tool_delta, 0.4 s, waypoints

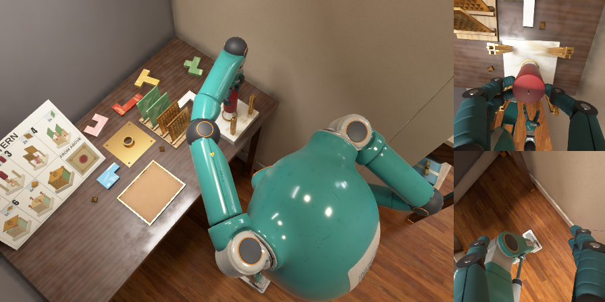R 393 1435 505, -31 91 26, 93 23 30, 126, tips 0 -75 146, 12 74 147, -12 74 147. L 44 1041 728, -2 100 -1, 60 2 80, 44, tips 0 31 145, 12 -30 146, -12 -30 146. Base. Camera 2012, 2 90 43, 100 -3 0

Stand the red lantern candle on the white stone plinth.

R500500500t500500500i500500500m500500500 L500501537500500500485t500485496i500512497m500512497 B500500500
